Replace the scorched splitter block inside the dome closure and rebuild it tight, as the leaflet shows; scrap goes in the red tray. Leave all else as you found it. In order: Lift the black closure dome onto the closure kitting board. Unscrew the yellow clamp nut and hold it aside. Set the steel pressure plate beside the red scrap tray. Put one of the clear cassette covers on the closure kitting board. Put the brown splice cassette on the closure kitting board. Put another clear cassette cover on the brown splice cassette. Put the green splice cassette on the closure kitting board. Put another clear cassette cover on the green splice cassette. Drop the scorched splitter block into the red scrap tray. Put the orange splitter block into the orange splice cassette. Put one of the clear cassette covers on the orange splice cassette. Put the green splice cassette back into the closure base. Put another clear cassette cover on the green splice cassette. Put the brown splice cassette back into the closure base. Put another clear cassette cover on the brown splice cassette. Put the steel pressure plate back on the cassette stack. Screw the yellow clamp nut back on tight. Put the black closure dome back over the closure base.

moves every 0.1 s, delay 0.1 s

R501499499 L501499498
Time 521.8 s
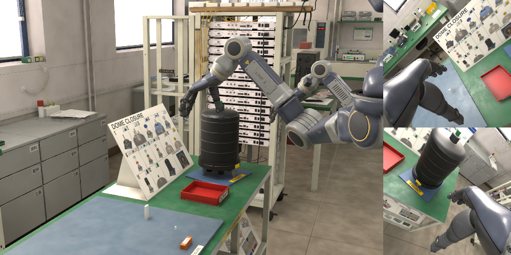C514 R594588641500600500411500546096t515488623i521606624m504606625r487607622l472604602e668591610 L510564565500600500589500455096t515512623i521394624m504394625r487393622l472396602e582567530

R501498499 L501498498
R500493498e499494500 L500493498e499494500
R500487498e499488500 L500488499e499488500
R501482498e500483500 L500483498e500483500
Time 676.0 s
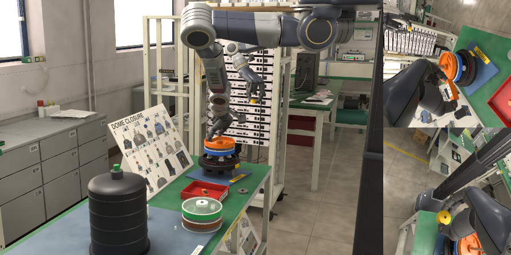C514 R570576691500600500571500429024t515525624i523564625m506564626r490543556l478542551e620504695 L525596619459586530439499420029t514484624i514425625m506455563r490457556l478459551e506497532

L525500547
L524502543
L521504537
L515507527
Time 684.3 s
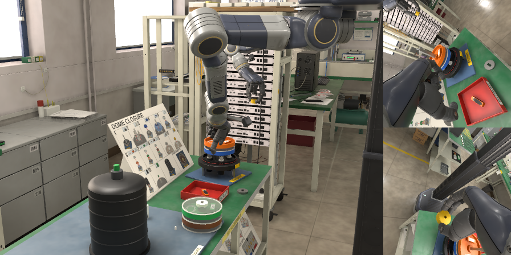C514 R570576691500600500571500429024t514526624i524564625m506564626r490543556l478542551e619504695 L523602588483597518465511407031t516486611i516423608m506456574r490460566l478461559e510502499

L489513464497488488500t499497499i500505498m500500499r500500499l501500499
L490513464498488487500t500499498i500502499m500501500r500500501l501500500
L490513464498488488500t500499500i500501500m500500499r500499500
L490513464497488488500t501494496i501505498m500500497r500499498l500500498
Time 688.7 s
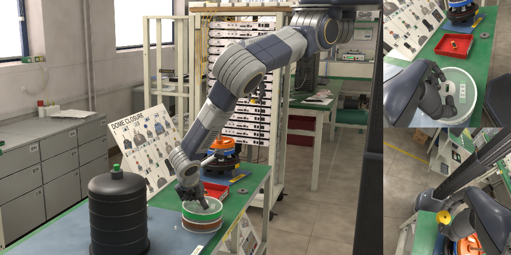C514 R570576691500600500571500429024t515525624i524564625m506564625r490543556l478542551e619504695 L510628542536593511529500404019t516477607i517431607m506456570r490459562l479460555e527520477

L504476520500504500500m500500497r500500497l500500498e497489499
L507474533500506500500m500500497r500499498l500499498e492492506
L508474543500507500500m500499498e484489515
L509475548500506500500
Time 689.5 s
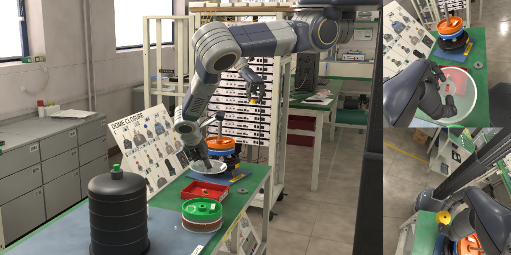C514 R570576691500600500571500429024t515525624i524564625m506564625r490543556l478542551e619504695 L516607577537593504511500401019t517477606i517431607m506456566r490459559l479459553e513507495

L510475548500506500500
L510475548501506500500
L510475547501507500500
L510474547501507500500
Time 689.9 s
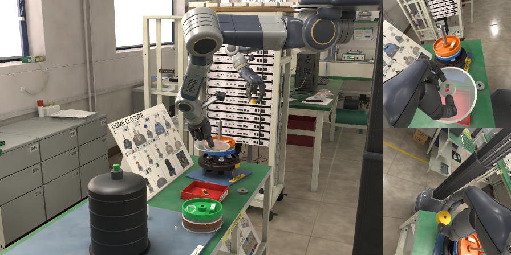C514 R570576691500600500571500429024t515525624i524564625m506564625r490543556l478542551e620504695 L521596599538593500501500400019t517477606i517431607m506456566r490459559l479459553e507499514

L509475548500506500500
L510476548500506500500
L510477548501506500500e502494543
L510482548501506500500e504502542
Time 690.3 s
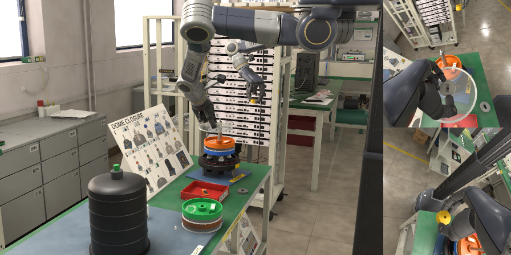C514 R570576691500600500571500429024t515525624i524564625m506564625r490543556l478542551e620504695 L525585621538593497491500400019t517477606i517431607m506456566r490459559l479459553e506494534

L510487548501506501500
L509493544500506501500t500498499
L508497539500505500500t500497499m500500499r499499499
L507499532501504500500i501505499m500500498r499499498l500499499
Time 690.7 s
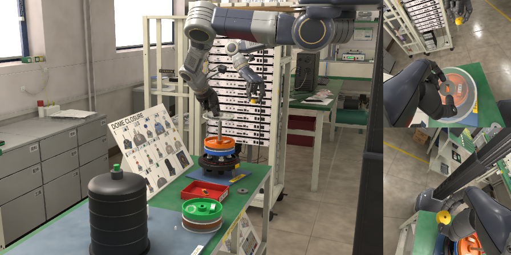C514 R570576691500600500571500429024t515525624i524564625m506564625r490543556l478542551e620504695 L529582641537593493482500402019t517477607i517431607m506455566r490458559l479459553e510496552

L505501525501503500500t500496498i501506498m500500498
L503505515501502500500t500497498m500500498r500499498l500499498
L502508507501502500500t500499499i500504499m500500499l500500499
L501506501m500500501r500500501l500501501
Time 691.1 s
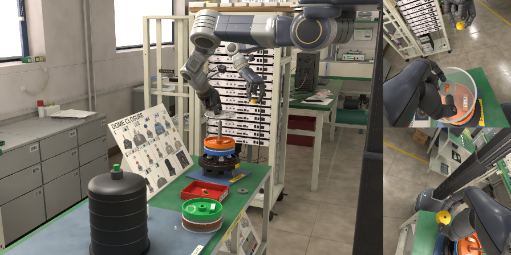C514 R570576691500600500571500429024t515525624i524564625m506564625r490543556l478542551e620504695 L531584649537593492478501403019t517477607i517431608m506455563r490457557l478458551e514502560

L501501499500500501500
Lm500500502
L501499498
hold
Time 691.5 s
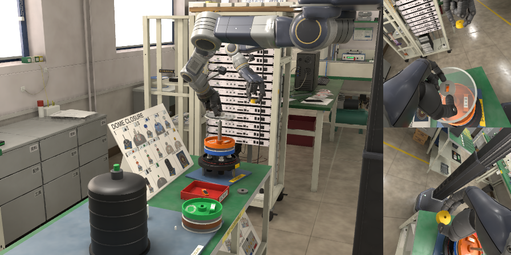C514 R570576691500600500571500429024t515525624i524564625m506564625r490543556l478542551e620504695 L531585649536593492477500403019t517477607i517431608m506456566r490458558l478459553e514502561

hold
hold
L501499497
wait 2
L500499498
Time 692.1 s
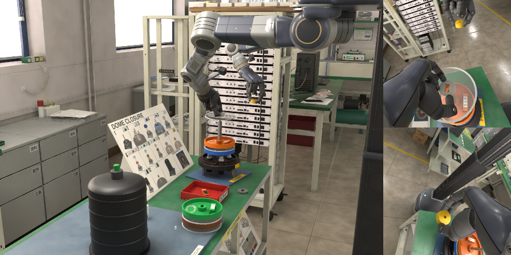C514 R570576691500600500571500429024t515525624i524564625m506564625r490543556l478542551e620504695 L531585649536593492477500403019t517477607i517431608m506455566r490458558l478459553e514502560

hold
L500500499499501500500
L500502499498501499500
L501503499499501499500
L501504499
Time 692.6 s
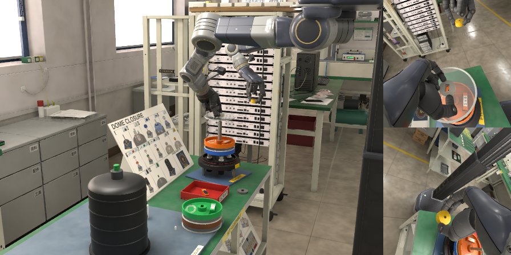C514 R570576691500600500571500429024t515525624i524564625m506564625r490543556l478542551e620504695 L530586649537592490476499403019t517477607i517431608m506455566r490458558l478459553e515503562

L501504499
L500505498500500500500
L500505498
L501505498
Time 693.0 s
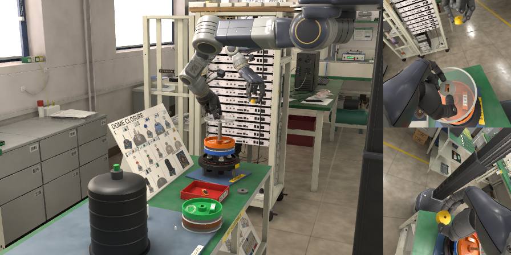C514 R570576691500600500571500429024t515525624i524564625m506564625r490543556l478542551e620504695 L530588649537592490476499403019t517477607i517431608m506455566r490458558l478459553e515505562

L501504499
L501504499
L501504498
hold
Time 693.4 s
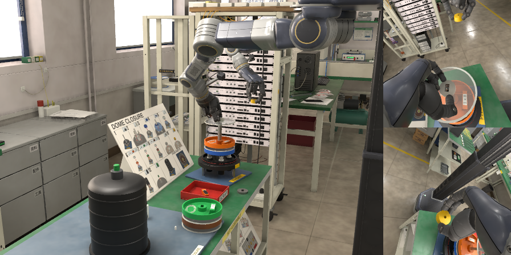C514 R570576691500600500571500429024t515525624i524564625m506564625r490543556l478542551e620504695 L530591649537592490476499403019t517477607i517431608m506455566r490458558l478459553e516507563

hold
hold
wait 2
L501499499
Rt501516496i498489497m500494499
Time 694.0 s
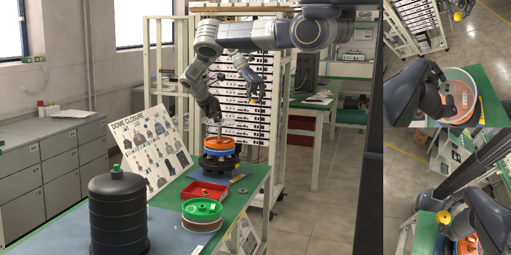C514 R570576691500600500571500429024t515525624i524564625m506564625r490543556l478542551e620504695 L530591649537592490476499403019t517477607i517431608m506455566r490458558l478459553e516507563

hold
hold
hold
L501508498
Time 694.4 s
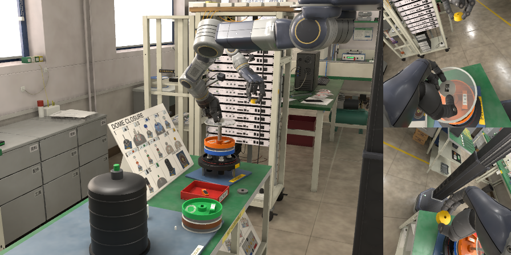C514 R570576691500600500571500429024t515525624i524564626m506564626r490543556l478542551e620504695 L531591649537592490476499403019t517477607i517431608m506455566r490458558l478459553e516507563

L501517498
L501524499
L500527499
L501525498
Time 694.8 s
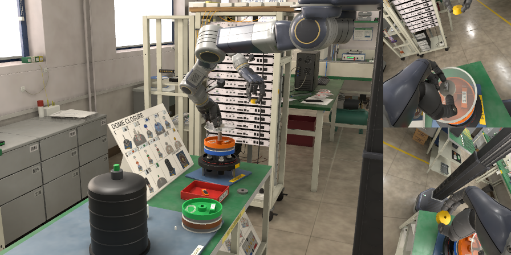C514 R570576691500600500571500429024t515525624i524564626m506564626r490543556l478542551e620504695 L531600649537592489476499403019t517477607i517431608m506455566r490458558l478459553e518515565

L501521498
L500516498
L501510498
Ri498489496m500493497 L501504498
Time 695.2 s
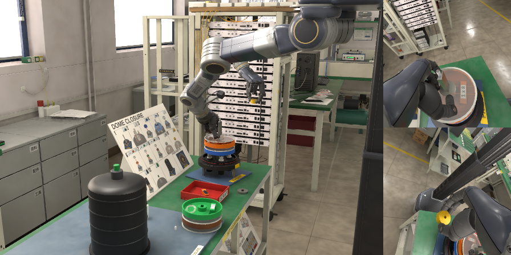C514 R570576691500600500571500429024t515525624i524564626m506564626r490543556l478542551e620504695 L530608649537592490476499403019t517477607i517431608m506455566r490458558l478459553e521521567

hold
hold
L501499499t499499499i501503499
Li500501500
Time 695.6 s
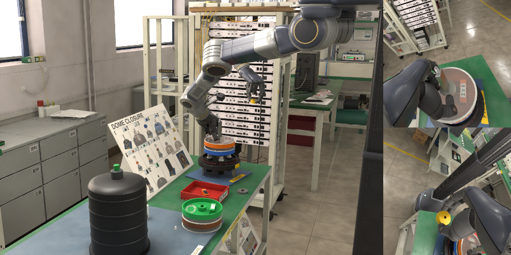C514 R570576691500600500571500429024t515525624i524563625m507563626r490543556l478542551e620504695 L531609649537592490476499403019t517477607i517431608m506455566r490458558l478459553e521522567

Lt500501500i500499500
Lt500502500i500498500
Lt500503500i500498500
hold
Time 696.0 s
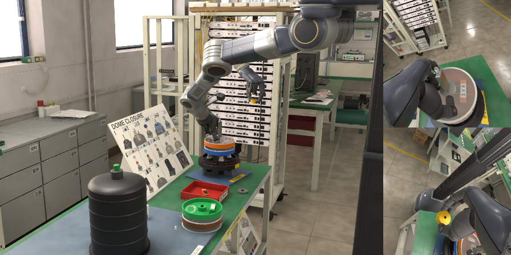C514 R570576691500600500571500429024t515525624i524563625m507563626r490543556l478542551e620504695 L531609649537592490476499403023t517480606i517429608m506455566r490458558l478459553e522522567

L501498498t500501500
L501491498t500499500
L500482498i500498500m500501503r500500502l500500502
L500474498m500501505r500500503
L501468498i500499500m500500506r500502506l501502503
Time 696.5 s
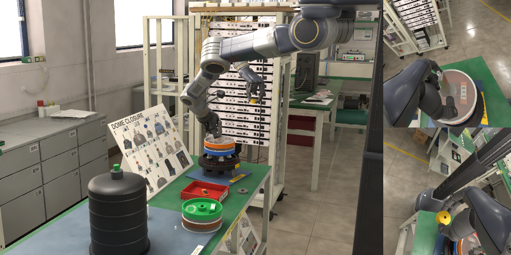C514 R570576691500600500571500429024t515525624i524563625m507563626r490543556l478542551e620504695 L530604649537592490476499403023t517479606i517427608m506456568r490458559l478459554e519516565

L501462498m500500505l501502503
L500460496l501501504
L497466482500497500500m500500502r500500502
Rt503517496m499494497 L495477466500494500500
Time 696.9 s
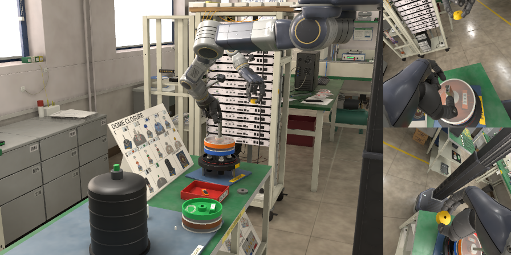C514 R570576691500600500571500429024t515525624i524563625m507563626r490543556l478542551e620504695 L530588648537593490477499403023t517479606i517427608m506456573r490460565l479461558e513503559

L493490453500493500500l500500501
L491500447500493499500
L491508447500493499500
L492514448500494500500
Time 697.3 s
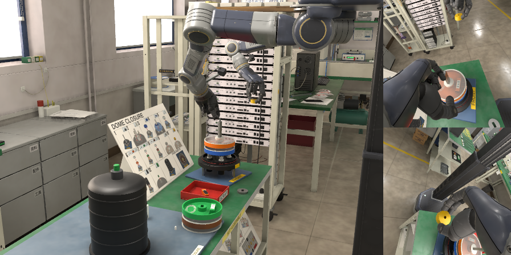C514 R570576691500600500571500429024t516525624i524563625m506563625r490543556l478542551e620504695 L526585628538592494488499401023t517479606i517427608m506456574r490460566l479461559e507496538

L492518449500495500500
L492520450500494500500
L492521450500494500500
L492521450500494500500
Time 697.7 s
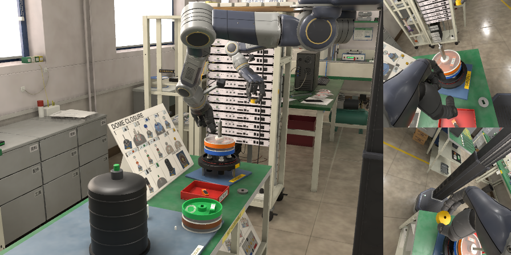C514 R570576691500600500571500429024t516525624i524563625m506563625r490543556l478542551e620504695 L522593606538593498497499400023t517479606i517427608m506456574r490460566l479461559e506499518

L492522451500494500500
Rt501517496i499490497 L492522451500494500500
L492522451500493500500
L492522451500493500500
